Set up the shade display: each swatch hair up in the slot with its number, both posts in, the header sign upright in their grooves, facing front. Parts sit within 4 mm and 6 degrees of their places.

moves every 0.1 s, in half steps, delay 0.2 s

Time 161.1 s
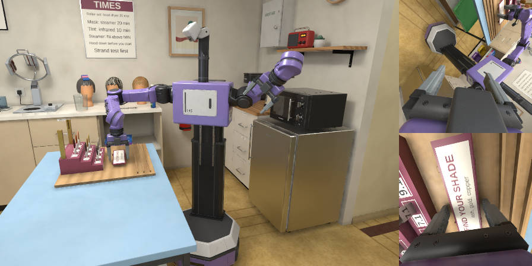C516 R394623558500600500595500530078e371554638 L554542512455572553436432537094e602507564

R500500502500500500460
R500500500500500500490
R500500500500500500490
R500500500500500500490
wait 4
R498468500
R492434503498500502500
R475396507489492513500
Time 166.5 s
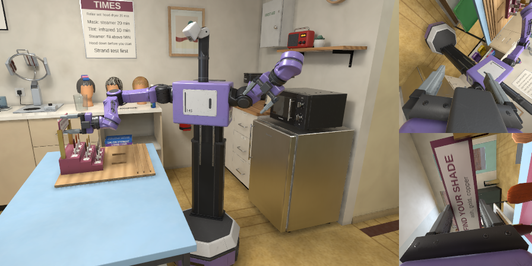C516 R337574539404500470499600500061e371555635 L554542512455572553436432537094e603507564

R502526500
hold
hold
hold
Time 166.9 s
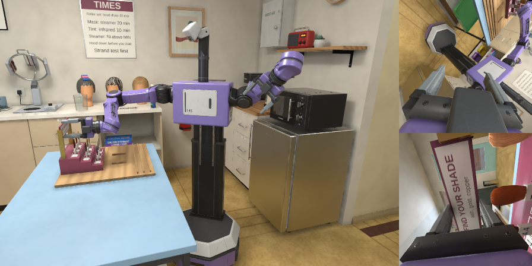C516 R337578539405499470499600500061e371556634 L554542512455572553436432537094e603507564

hold
hold
R498504500500500500510
R498504500500500500508
hold
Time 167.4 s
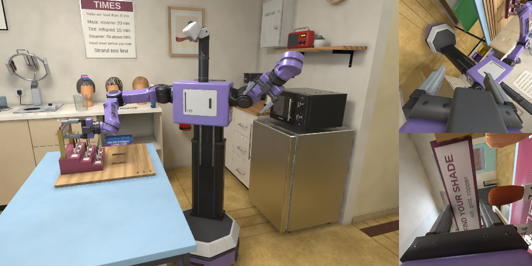C516 R337578539405499470499600500061e371556634 L554542512455572553437432538094e603507564

R500500500
hold
hold
hold
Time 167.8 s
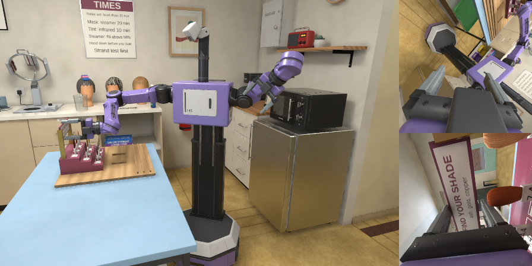C516 R337579539405499470499600500069e371556634 L554542512455572553436432537094e603507564

R523494507
R542482513
R550446518
R544410517
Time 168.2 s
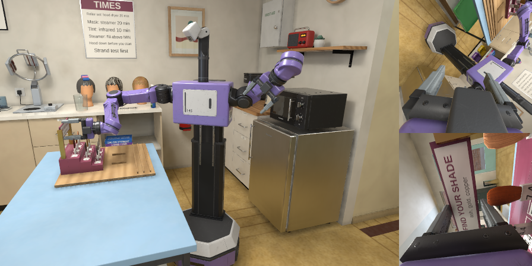C516 R339578540405499470499600500069e371556634 L554542512455572553436432537094e603507564

R530378517
R516364516
R500358518
R486356518
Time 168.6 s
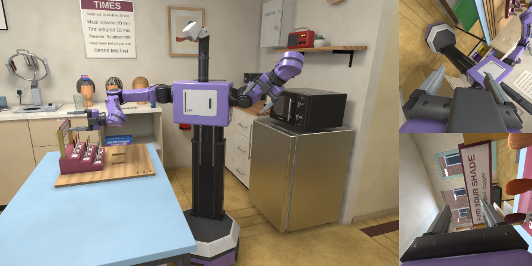C516 R345563542405499470499600500069e371552638 L554542512455572553437432537094e602507564

R472358519
R462362518
R454376517500500500500
R451396516
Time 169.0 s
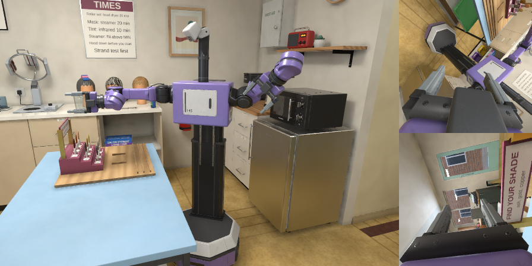C516 R342542545404499470499600500069e371548642 L554542512455572553437432537094e602507564

R463430512
R477460507
R490484503
hold
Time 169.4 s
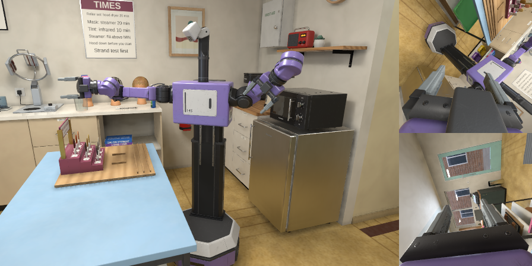C516 R336529547404500470500600500069e371547644 L554542512455572553436432537094e603507564

hold
hold
hold
hold
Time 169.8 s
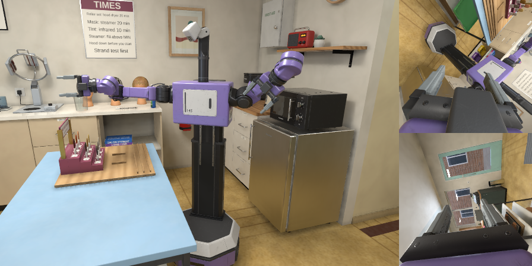C516 R335529547405500470499600500069e371546644 L554542512455572553436432537094e603507564

hold
hold
hold
hold
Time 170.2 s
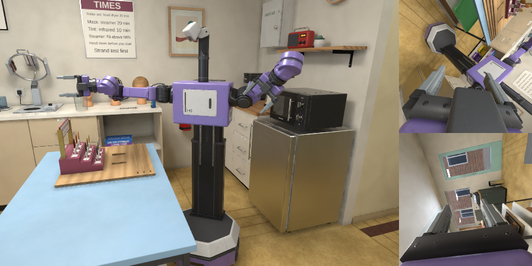C516 R335529547405500470499600500069e371546644 L554542512455572553436432537094e603507564

hold
hold
hold
hold
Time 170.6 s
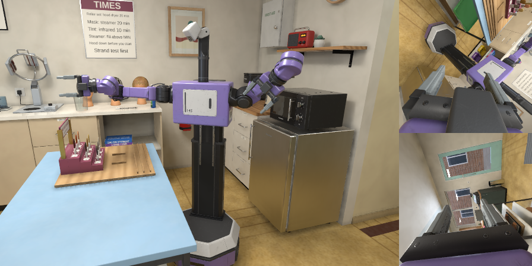C516 R335529547405500470499600500069e371546644 L554542512455572553436432537094e603507564

done
